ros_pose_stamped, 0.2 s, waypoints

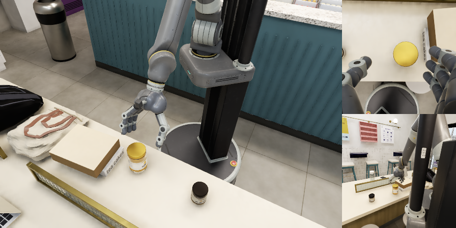R 431 354 930, 33 32 -89, 68 -73 -1, 112, tips 0 -68 176, 30 66 178, 0 66 178, -30 66 178. Camera 513 939 1574, -22 -70 -68, -96 28 2
pose: {position: {x: 0.4308, y: 0.3538, z: 0.9297}, orientation: {x: -0.904, y: -0.357, z: -0.217, w: 0.089}}
gripper: {position: 0.1116}
thumb: {thumb_x: 0.0000, thumb_y: -0.0684, thumb_z: 0.1762}
index: {index_x: 0.0303, index_y: 0.0665, index_z: 0.1780}
middle: {middle_x: 0.0000, middle_y: 0.0665, middle_z: 0.1780}
ring: {ring_x: -0.0303, ring_y: 0.0665, ring_z: 0.1780}

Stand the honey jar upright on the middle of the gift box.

pose: {position: {x: 0.4308, y: 0.3510, z: 0.9249}, orientation: {x: -0.904, y: -0.358, z: -0.218, w: 0.088}}
gripper: {position: 0.1120}
thumb: {thumb_x: 0.0000, thumb_y: -0.0685, thumb_z: 0.1762}
index: {index_x: 0.0303, index_y: 0.0673, index_z: 0.1780}
middle: {middle_x: 0.0000, middle_y: 0.0673, middle_z: 0.1780}
ring: {ring_x: -0.0303, ring_y: 0.0673, ring_z: 0.1780}
